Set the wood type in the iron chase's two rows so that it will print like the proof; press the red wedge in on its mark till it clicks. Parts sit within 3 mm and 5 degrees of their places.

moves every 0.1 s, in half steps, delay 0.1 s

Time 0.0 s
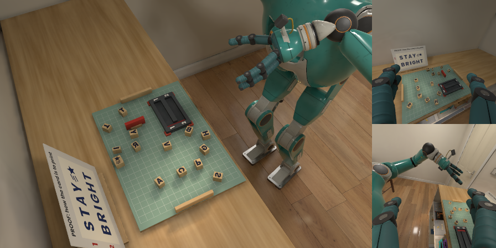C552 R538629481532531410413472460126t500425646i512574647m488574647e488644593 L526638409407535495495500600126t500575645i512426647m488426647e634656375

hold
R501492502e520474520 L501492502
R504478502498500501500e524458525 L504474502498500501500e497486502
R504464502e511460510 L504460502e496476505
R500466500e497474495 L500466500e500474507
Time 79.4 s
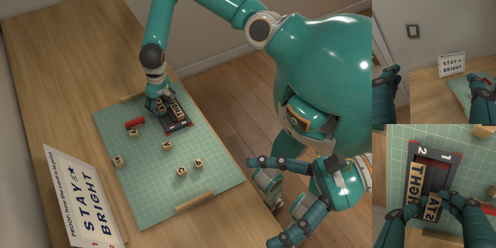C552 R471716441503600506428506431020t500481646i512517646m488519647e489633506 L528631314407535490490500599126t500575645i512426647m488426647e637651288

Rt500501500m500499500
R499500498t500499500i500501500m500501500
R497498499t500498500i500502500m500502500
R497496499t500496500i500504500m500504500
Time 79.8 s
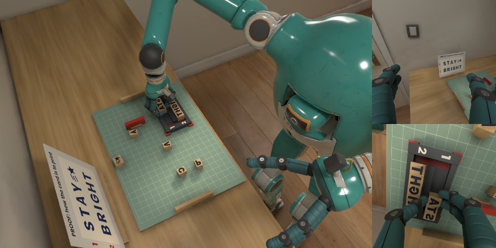C552 R471716441503600506428506431023t500479646i512518646m488520647e488633506 L528631314407535490490500599126t500575645i512426647m488426647e637651288

R500488500t500495500i500505500m500505500
R500480500t500492500i500508500m500506500
R500472500
R499470498500498500500t500497500m500503500
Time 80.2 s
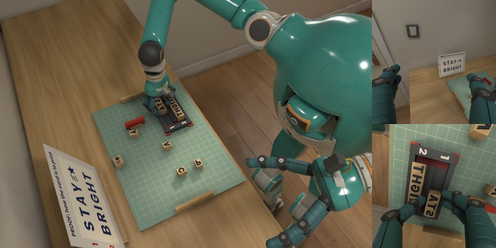C552 R471712441503600506428506431037t500472646i512525646m488526647e489631506 L528631314407535490490500599126t500575645i512426647m488426647e637651288

R498478497500488500500
R493488493500474500500
R487494487500448500500
R480498480502426499500
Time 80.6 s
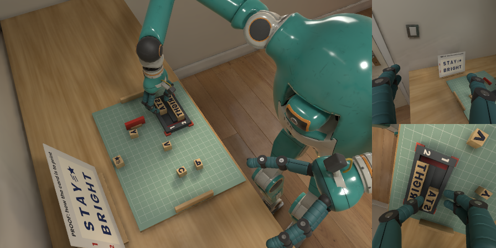C552 R469708439502600506445506417039t500471646i512527646m488527647e489632506 L528631314407535490490500599126t500575645i512426647m488426647e637651288

R478500476502414499500
R476500475502408499500
R474500474502404499500
R474500474502404499500
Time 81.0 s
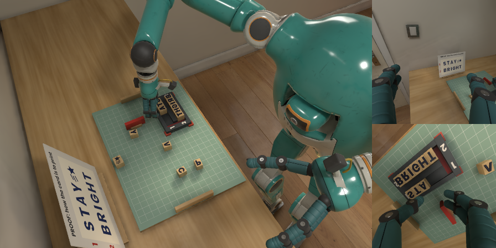C552 R463708434499600507509507401039t500471646i512527646m488527647e484639501 L528631314407535490490500599126t500575645i512426647m488426647e637651288

R475500476502404499500e485518481
R475500476501404497500
R474500474501404497500
R476500475501402497500
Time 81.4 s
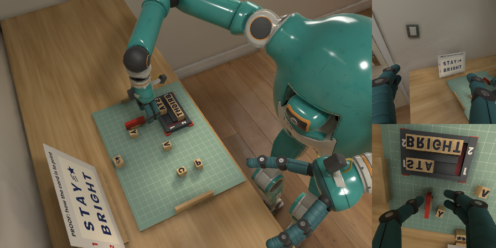C552 R458708428497600506573506432039t500471646i512527646m488527647e480644497 L528631314407535490490500599126t500575645i512426647m488426647e637651288

R475500476501402497500
R474500474499404496500
R474500474499404496500
R475502476498404497500
